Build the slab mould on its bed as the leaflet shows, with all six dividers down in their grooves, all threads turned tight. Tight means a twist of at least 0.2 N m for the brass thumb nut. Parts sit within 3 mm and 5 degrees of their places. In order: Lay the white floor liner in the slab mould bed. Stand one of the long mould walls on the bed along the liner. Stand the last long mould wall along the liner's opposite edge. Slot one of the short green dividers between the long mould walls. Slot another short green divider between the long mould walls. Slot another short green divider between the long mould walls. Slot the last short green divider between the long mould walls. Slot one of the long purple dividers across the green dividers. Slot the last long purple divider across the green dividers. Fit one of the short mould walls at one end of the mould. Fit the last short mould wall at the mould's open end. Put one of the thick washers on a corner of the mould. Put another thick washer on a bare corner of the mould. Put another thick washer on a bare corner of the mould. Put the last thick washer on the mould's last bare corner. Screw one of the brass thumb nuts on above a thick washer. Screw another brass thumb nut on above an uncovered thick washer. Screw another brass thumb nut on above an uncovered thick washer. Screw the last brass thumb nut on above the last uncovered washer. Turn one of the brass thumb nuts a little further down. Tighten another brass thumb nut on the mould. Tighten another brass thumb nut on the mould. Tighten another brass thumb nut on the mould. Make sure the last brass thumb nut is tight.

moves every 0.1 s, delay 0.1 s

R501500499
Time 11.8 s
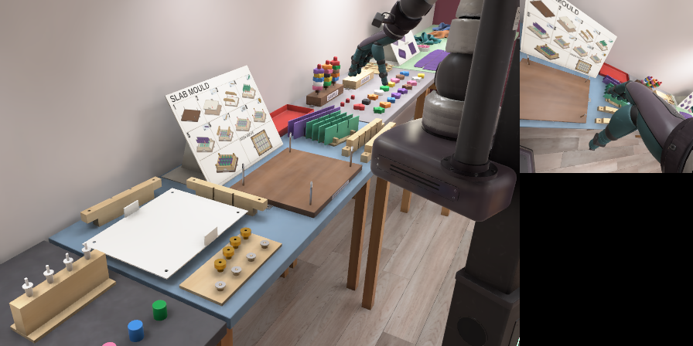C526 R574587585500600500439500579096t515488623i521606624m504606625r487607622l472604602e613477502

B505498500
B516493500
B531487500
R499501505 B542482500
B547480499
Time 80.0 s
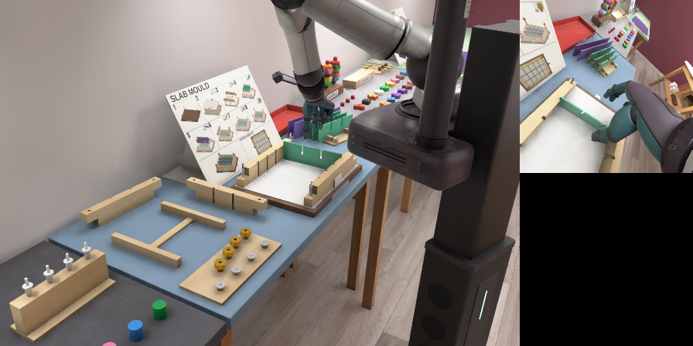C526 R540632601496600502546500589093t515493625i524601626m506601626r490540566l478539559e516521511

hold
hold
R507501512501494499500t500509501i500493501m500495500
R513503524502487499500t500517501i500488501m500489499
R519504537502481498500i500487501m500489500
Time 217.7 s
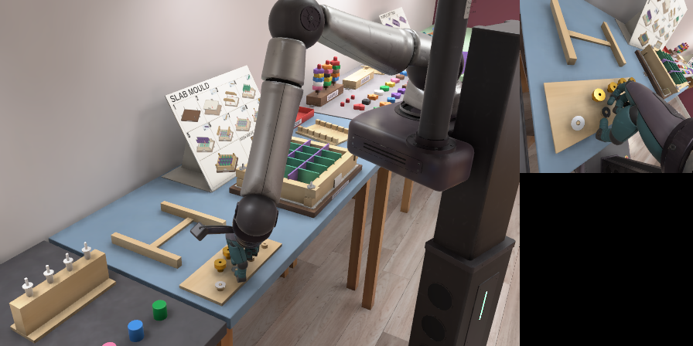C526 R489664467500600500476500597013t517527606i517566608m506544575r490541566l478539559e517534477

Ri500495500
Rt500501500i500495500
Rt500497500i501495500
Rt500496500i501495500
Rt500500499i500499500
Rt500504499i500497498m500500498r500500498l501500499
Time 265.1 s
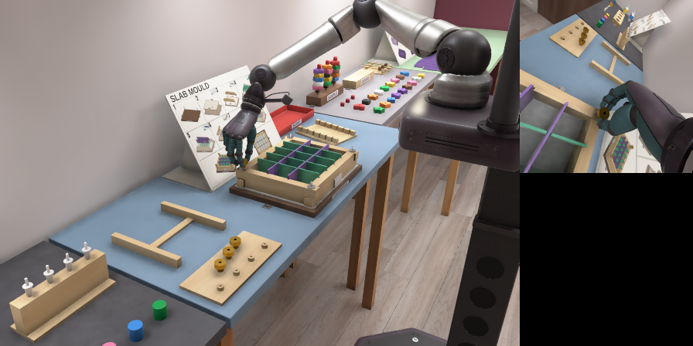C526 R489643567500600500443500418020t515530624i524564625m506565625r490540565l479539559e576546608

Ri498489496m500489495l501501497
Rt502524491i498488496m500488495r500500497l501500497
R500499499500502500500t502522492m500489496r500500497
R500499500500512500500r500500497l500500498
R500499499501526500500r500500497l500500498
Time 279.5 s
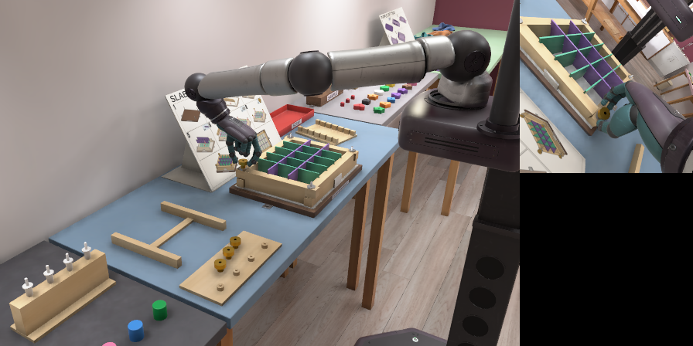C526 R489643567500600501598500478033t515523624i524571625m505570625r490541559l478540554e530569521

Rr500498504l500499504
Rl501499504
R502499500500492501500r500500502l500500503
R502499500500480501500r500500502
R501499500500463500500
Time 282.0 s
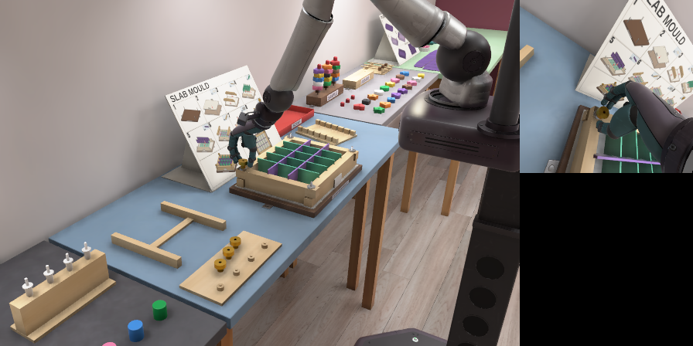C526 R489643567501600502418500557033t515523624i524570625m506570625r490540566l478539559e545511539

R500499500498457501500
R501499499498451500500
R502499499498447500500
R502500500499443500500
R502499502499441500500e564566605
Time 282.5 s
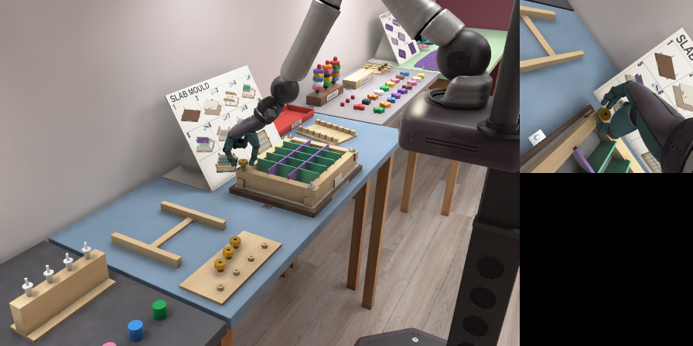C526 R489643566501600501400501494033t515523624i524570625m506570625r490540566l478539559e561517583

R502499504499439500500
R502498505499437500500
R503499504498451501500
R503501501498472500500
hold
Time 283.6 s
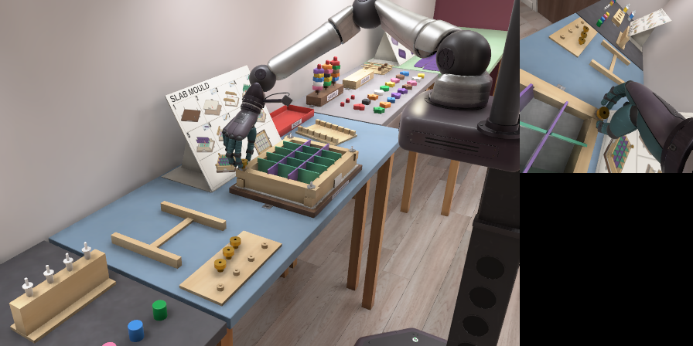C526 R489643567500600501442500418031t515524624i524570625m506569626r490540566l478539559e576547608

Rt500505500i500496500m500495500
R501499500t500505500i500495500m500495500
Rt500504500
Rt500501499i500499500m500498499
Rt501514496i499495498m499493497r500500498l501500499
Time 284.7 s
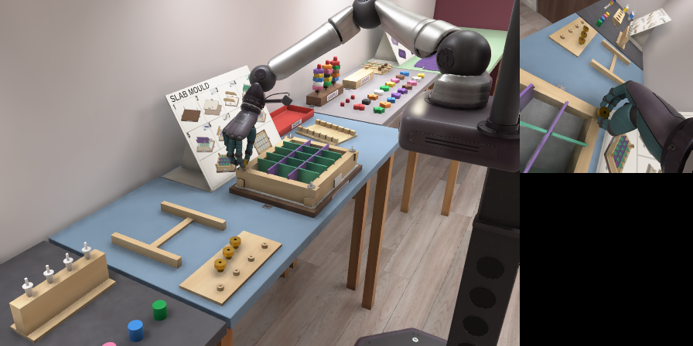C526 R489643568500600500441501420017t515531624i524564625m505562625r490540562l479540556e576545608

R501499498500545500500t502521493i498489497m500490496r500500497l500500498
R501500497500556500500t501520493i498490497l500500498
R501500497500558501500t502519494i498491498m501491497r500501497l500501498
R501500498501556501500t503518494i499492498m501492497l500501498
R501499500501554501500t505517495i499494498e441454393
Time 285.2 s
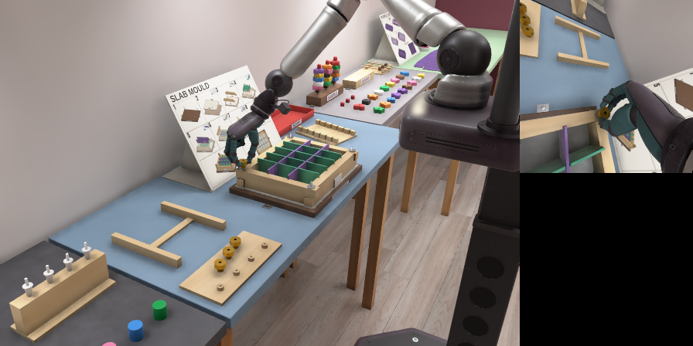C526 R489643567501600500402501478018t512530624i524562625m506563625r490541558l479541552e562517585

R501499500501552500500t506516495m500492497r499501499l500501499
R501499501502549500500
R501499500502542500500t505515496r499501499
R501499500502534500500t504516495r500502499
R501499500501528500500t503518494i498492497m499491496
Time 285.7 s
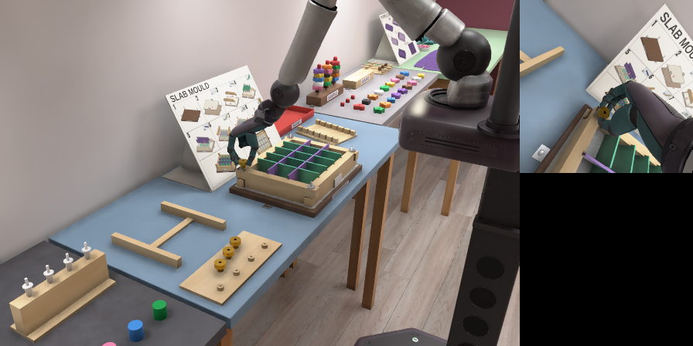C526 R489643567500600500416500554018t515530624i524564625m506563625r490542556l478542551e546510542

R501500500501525500500
R502501501501525499500i498491497
R502501501501524499500t502520493i498490497
R500499500500523500500t502522493i498489497m500492497e503575382
R499498500501522501500
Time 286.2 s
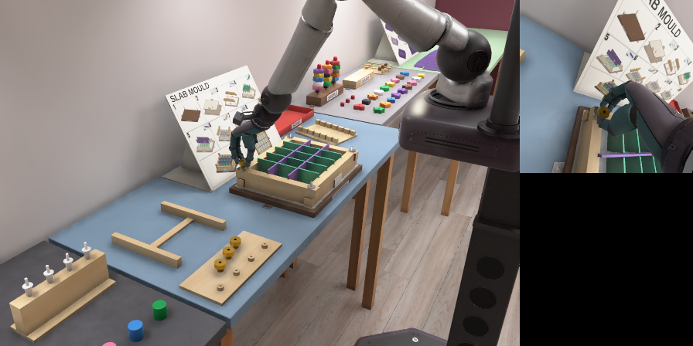C526 R489643567501600500442501581017t516531624i524564625m505561624r490543556l478542551e543526499

R499498500501522501500
R500499500501522500500t502521493i498490497
R500499501501523500500t503520493i498491497
R501499501501531500500t504518494i498492498m501493497
R501499501501542500500t505517495i498493498
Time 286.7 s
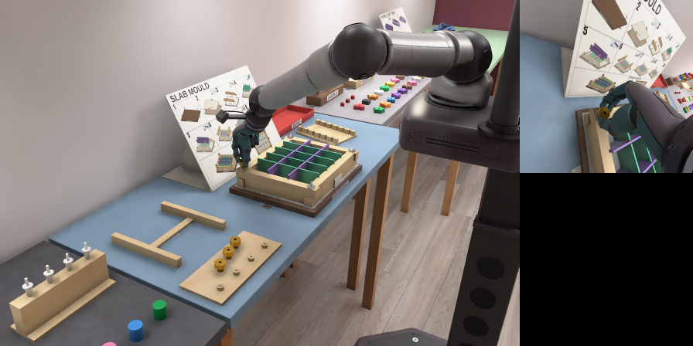C526 R489643567499600500469500595017t513530624i524563625m505562625r490543556l478542551e548555477

R501499501500552500500
R501499501500560499500t505516495m500493497e484539525
R501499502500565499500t505515495
R502499502500567499500t505514496
R502499502500567500500t505514496e467504564
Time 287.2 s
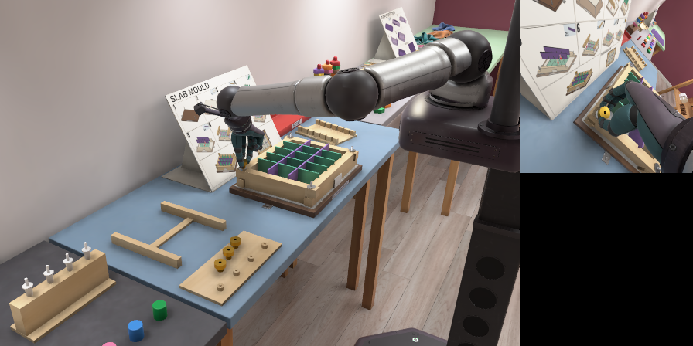C526 R488643567499600500559500581018t514531624i524564625m506564625r490543556l478542551e541570488

R502499502500567500500t505515495i498491497m500491496
R502499502500567499500
R502499502499568499500e480494574
R503499502498559500500t504517495i498489497m500491497
R503498502498538500500t504518494i498488496m500490497
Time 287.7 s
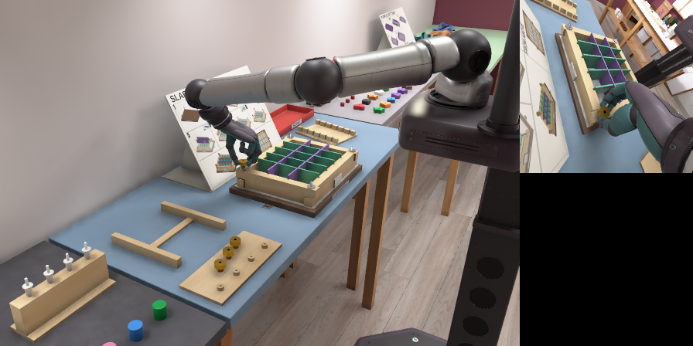C526 R488643567499600502600500502018t515531624i524565625m506563625r490543556l478542551e530569516

Rt504519493
hold
Rt503518494i497489497m500492497
R503499501500501500500
Rt502517495i498490497
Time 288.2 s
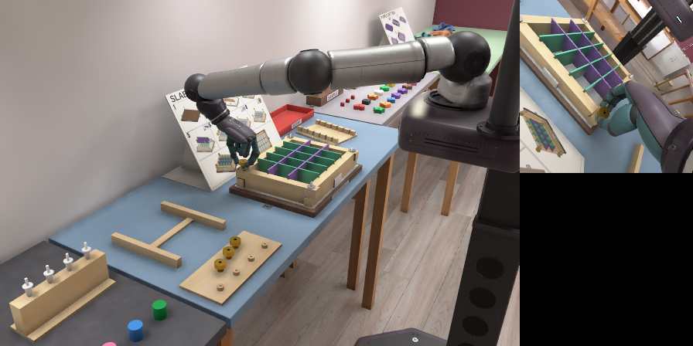C526 R488643567500600501598500479018t516531624i524564625m506562625r490543556l478542551e530568520

R502499501m500493497
Rt502516495i499491497m501494497
Ri498492497
Rt501510498i499495499m500496499
Rt500502500i500499500m499499500
Rt500498500i500502500m499501500
Rt500496500i500504500m500504500
R502499501t500493500i500507500m500509500r500499501l500499501
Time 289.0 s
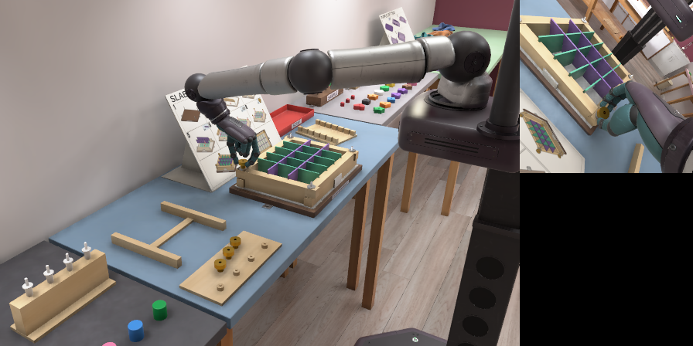C526 R489643567500600501598500478024t515527624i524567625m505565625r490543556l478542551e530568520

Rt500494500i500506500m501509500r500499502l500500503
Rt500496500i500503500m501506500r500498506l501498505
Rt500499500m501501500r500499504l500499503
Rr500499507l501498505
Rr500499505
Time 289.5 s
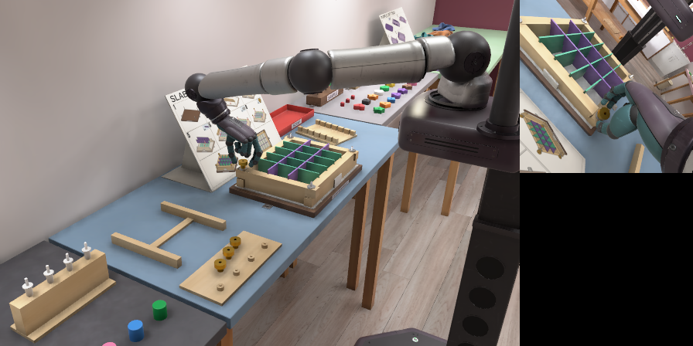C526 R489643567500600501598500478034t515522625i524571625m506571625r490541563l478539557e530568520

R502494499500499500500l501499503
R501480496500496500500l500500502
R501472485500488500500r500500501
R500476466500474500500e509490452
R499490448500461500500e518501431
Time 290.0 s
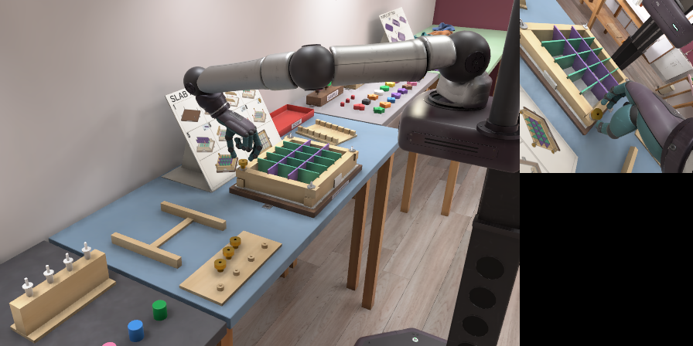C526 R488635560500600501600500498034t515522625i524571625m506571625r490540566l478539560e531563512

R498503438500453500500
R499511436500450500500
R499513436500449500500
R499515436500449500500e543511434
R499515436501450499500e549513439
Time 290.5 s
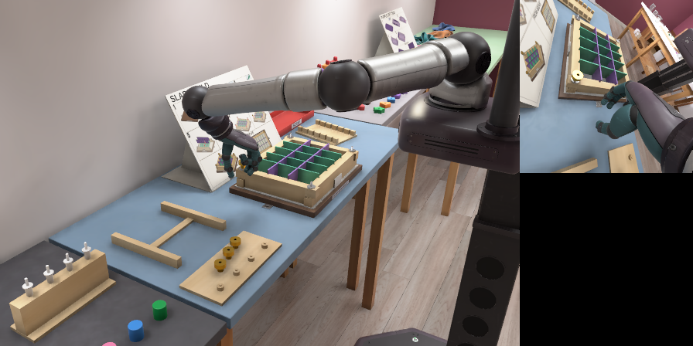C526 R488640531499600500573501568034t515522625i524571625m506571625r490540566l478539560e546566479

R498515436501450500500e552512445
R498515436501450500500e553510451
R498515436500450500500e552508458
R499516436500450500500e553508463
R499517441500454500500
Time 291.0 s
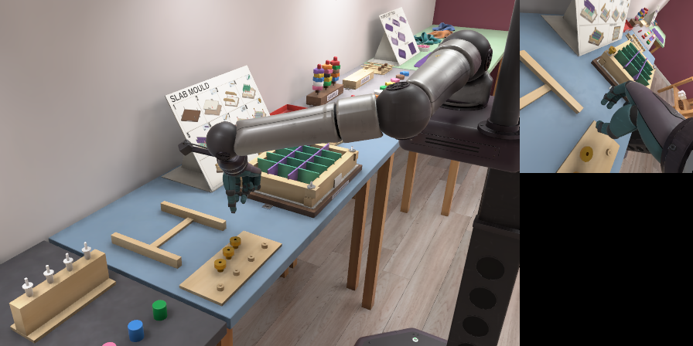C526 R487648503500600500504500600034t515522625i524571625m506571625r490540566l478539560e569570458

R500520454500464500500
R500518470500476500500
R500513485500488500500
hold
R501501499500499501500
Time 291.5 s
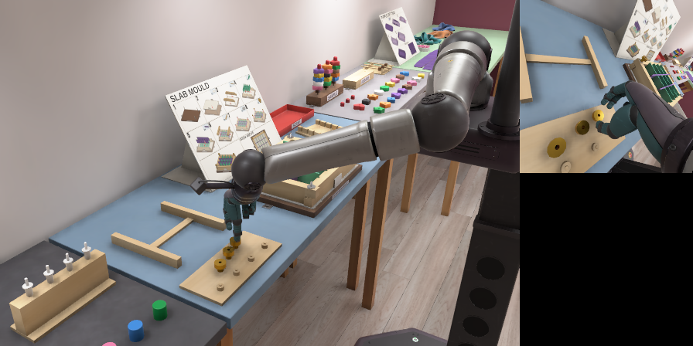C526 R487654492500600500476500597034t515522625i524571625m506571625r490540566l478539560e579573453

hold
hold
R501505501499500500500
R501511501
R501515501
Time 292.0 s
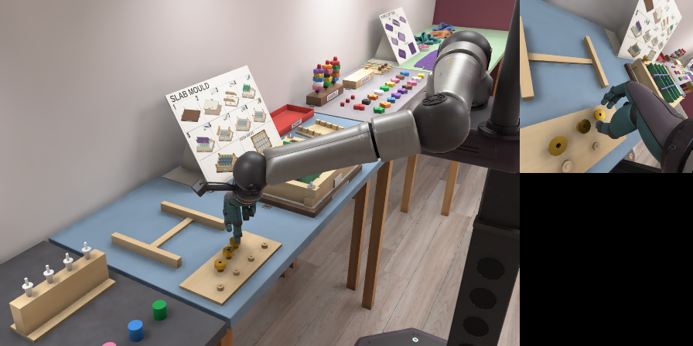C526 R487656492500600500476500597034t515522625i524571625m506571625r490540566l478539560e579573454

R501514501
R501509501
hold
hold
hold
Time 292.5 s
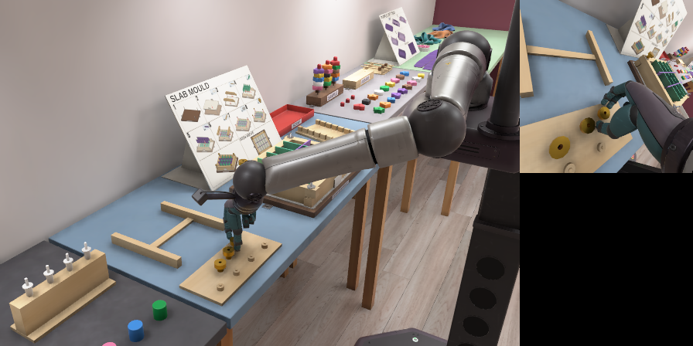C526 R487660492500600500476500597034t515522625i524571625m506571625r490540566l478539560e578576454

hold
hold
R501499501
R501498502
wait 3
Rt500506500i500495500m500495500
hold
Ri500495500m500495500
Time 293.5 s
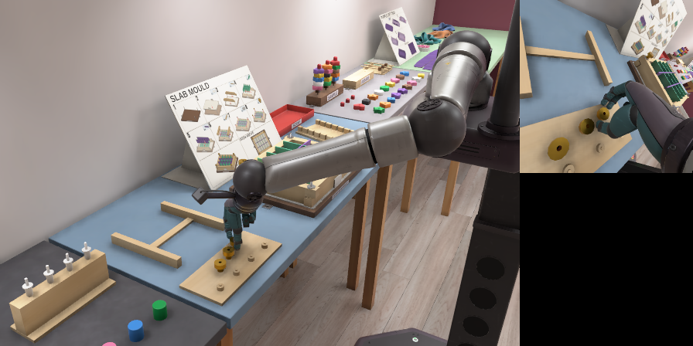C526 R487659493500600500476500597025t515527625i524567625m506567625r490540566l478539560e578575454

Rt500505500i500495500m500495500
Rt500505500i500495500m500495500
Rt501508498i499496499m500497499r500500499l500500499
Rt502518493i498493497m500493496r500500497l501500497
Rt502522492i498491497m500492496
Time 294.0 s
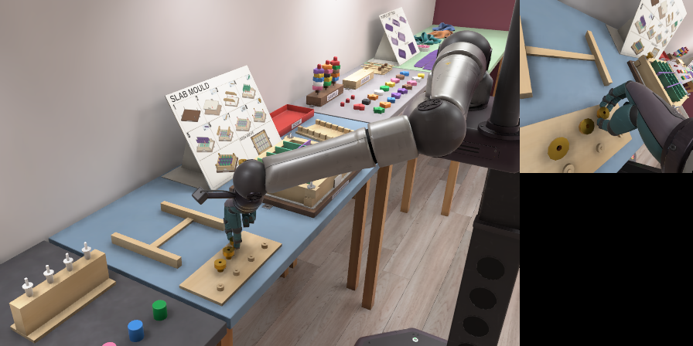C526 R487659493500600500476500597019t515530624i524564625m506564625r490540565l478539559e578575454

Rt501518494m500493497r500500497
Rt501521493i498487496m499490496r500500497l501500498
Rm499489496l501500498
Rr500500497l500500498
Rt503521493m500490496r500500497l500500498
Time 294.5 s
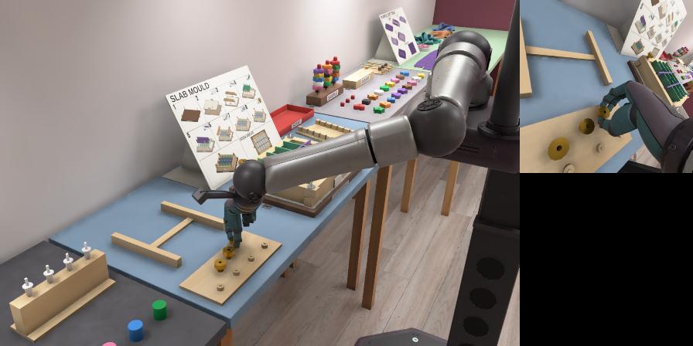C526 R487659493500600500476500597018t515531624i524564625m506563625r490540561l479539555e578575454

hold
Rt502521493m500491496r500501497l500501498
R501494500
R501487500
R501474501t502520494i499489497m500492497r499501499l500501499e505488496
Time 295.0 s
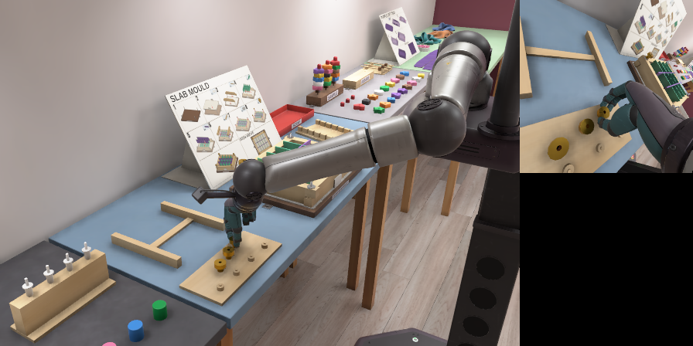C526 R487657493500600500476500597018t515531624i524564625m506563625r490541557l479540552e578574454

R503462503500498500500e507481494
R510455512500492500500e515472490
R519455523500484500500t501518494i498490497r500501499l500501499e524462487
R530468536500476500500t501517495m499493497e527455488
R537481544500470500500t501516495i498491497r500502499e518448495
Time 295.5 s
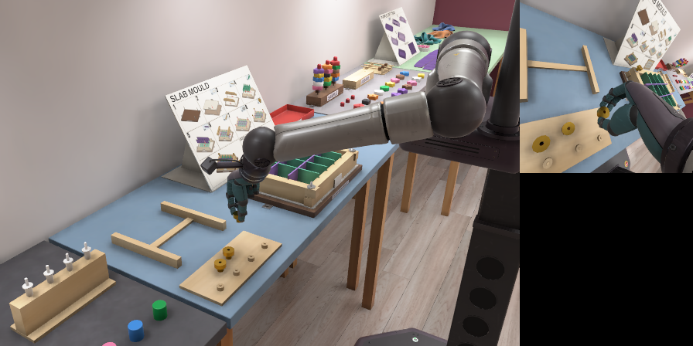C526 R492641499500600499460501592018t515531624i524564625m506563625r490542556l478542551e586561450

R537492544500470500500t501515495
R534495541501472500500m500494497
R530497537501476500500m500494498
R525498530501481500500
R521499526501485500500t502518494i499491497m500493497
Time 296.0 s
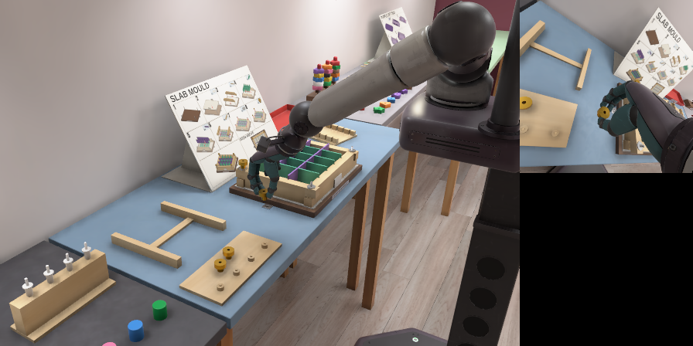C526 R507639518501600499426501567018t514530624i524564625m506563625r490543556l478542551e578527461

R517497520502487500500
R514494518501488501500
R513494516500488501500
R515495518499486501500t502519494i498490497m500492497
R521496526500481500500
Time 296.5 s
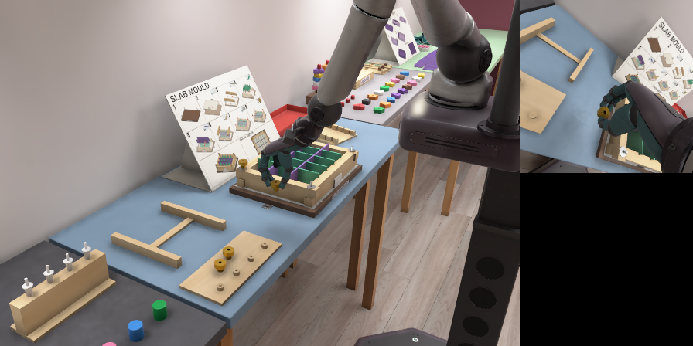C526 R512638525500600500415500553018t515531624i524564625m506563625r490543556l478542551e561503497

R528496534500476500500
R534495540499472500500
R537495544498469500500
R539495545498467500500
R540495546499467500500
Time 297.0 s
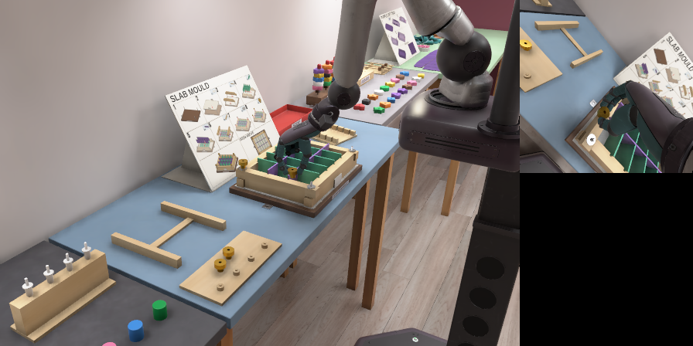C526 R525636543500600501401500514018t515531624i524564625m506563625r490543556l478542551e557497535

R540495546499468500500e524497577
R540496546499468500500e529498568
R540496547499468500500e530499558
R541496549500467500500
R542496551500467500500
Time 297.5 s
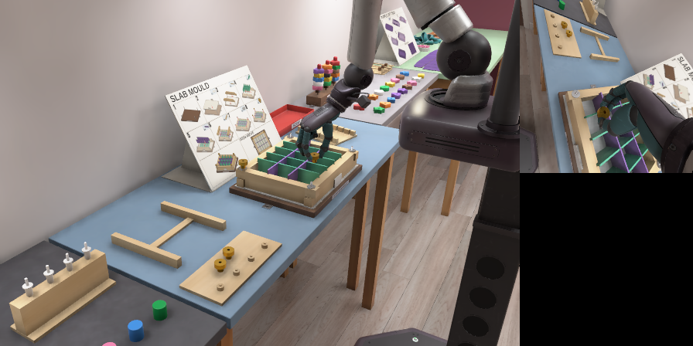C526 R541633563499600500406499465018t515531624i524564625m506563625r490543556l478542551e568495564

R544497552501466499500
R545497553501466499500
R545497553501465498500
R545497553500465498500
R544500553500465498500
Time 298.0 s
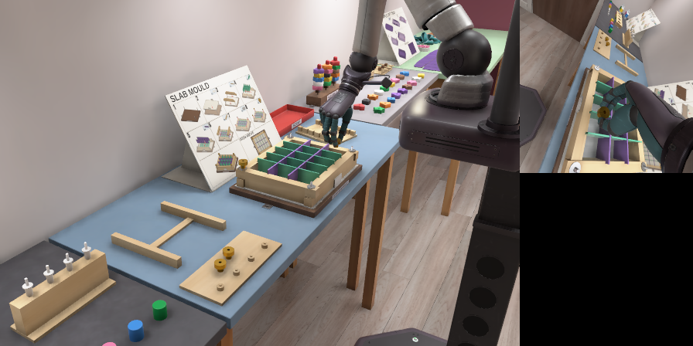C526 R561631588499600500441499419018t515531624i524564625m506563625r490543556l478542551e573499576

R541505549500467499500
R531515538501475499500
R520521525501484499500
R510518512501492499500
hold
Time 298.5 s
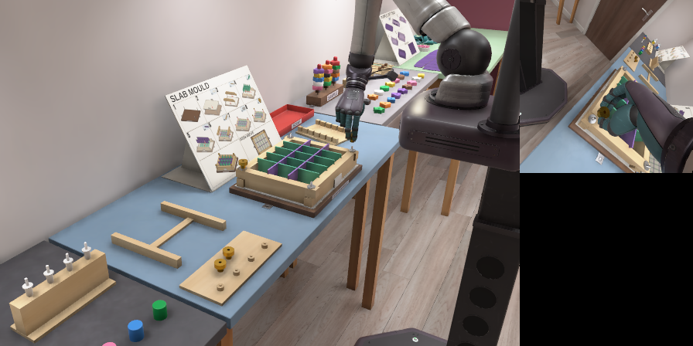C526 R571637600500600499467499405018t515531624i524564625m506563625r490543556l478542551e571510586

hold
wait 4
R500500499
hold
hold
hold
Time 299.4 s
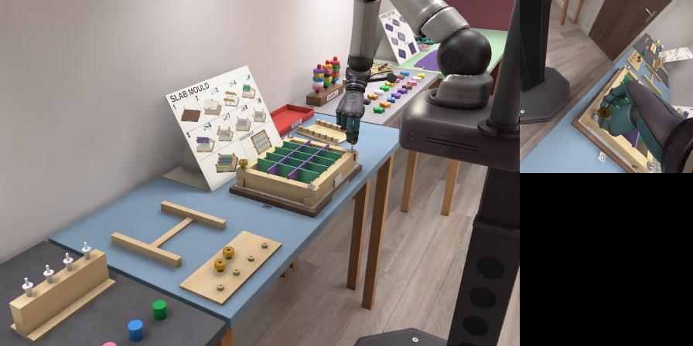C526 R571638601500600500468500405018t515531624i524564625m506563625r490543556l478542551e570510586

R500504499
R500509500500499501500
R500513500
R500512500
R500508500501500500500
